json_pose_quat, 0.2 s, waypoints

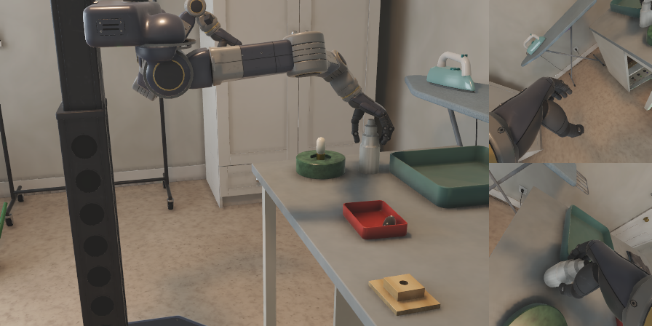R 652 -12 897, 0 0 -100, 95 -31 0, 54, tips 15 12 124, 21 81 126, 4 81 125, -12 82 121, -27 84 110. L 348 448 1047, 0 0 -100, -100 0 0, 73, tips 15 -3 124, 21 -91 125, 4 -91 125, -12 -92 122, -28 -93 108. Base. Camera -3 -1386 1312, 20 93 -31, 98 -21 -2
{"right": {"position": [0.652, -0.012, 0.897], "rotation": [0.001, -0.810, -0.587, -0.002], "gripper": 0.054, "thumb": [0.015, 0.012, 0.124], "index": [0.021, 0.081, 0.126], "middle": [0.004, 0.081, 0.125], "ring": [-0.012, 0.082, 0.121], "little": [-0.027, 0.084, 0.110]}, "left": {"position": [0.348, 0.448, 1.047], "rotation": [0.002, 0.707, -0.707, 0.000], "gripper": 0.073, "thumb": [0.015, -0.003, 0.124], "index": [0.021, -0.091, 0.125], "middle": [0.004, -0.091, 0.125], "ring": [-0.012, -0.092, 0.122], "little": [-0.028, -0.093, 0.108]}, "base": [0.000, 0.000, 0.000]}

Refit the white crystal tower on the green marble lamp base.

{"right": {"gripper": 0.034, "thumb": [0.015, 0.017, 0.124], "index": [0.021, 0.077, 0.126], "middle": [0.004, 0.077, 0.125], "ring": [-0.012, 0.078, 0.121], "little": [-0.027, 0.080, 0.109]}, "left": {"rotation": [0.001, 0.707, -0.707, 0.000], "gripper": 0.074, "index": [0.021, -0.092, 0.125], "little": [-0.028, -0.094, 0.107]}}
